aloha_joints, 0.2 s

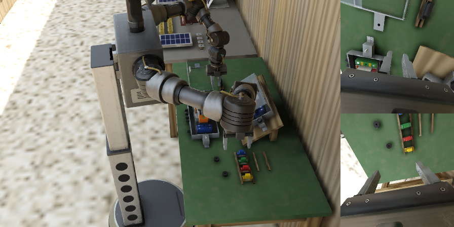R joints 101 54 -118 128 -71 -6 -102, 397 -349 227, 0 0 -100, 99 -12 0, 89. L joints 85 34 -119 102 -59 -10 59, 473 265 109, 0 0 -100, 99 -13 0, 25. Torso joints 922. Base. Camera -2 -1370 1329, 9 76 -65, 98 -17 -5
[1.492, 0.593, -2.082, 1.781, -1.038, -0.171, 1.032, 0.22, 1.771, 0.951, -2.061, 2.232, -1.239, -0.105, -1.783, 0.81, 0.922, 0.000, 0.000, 0.000]

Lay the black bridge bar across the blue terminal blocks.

[1.519, 0.655, -2.131, 1.622, -0.982, -0.070, 0.832, 0.22, 1.777, 0.950, -2.060, 2.234, -1.243, -0.099, -1.780, 0.81, 0.919, 0.000, 0.000, 0.000]
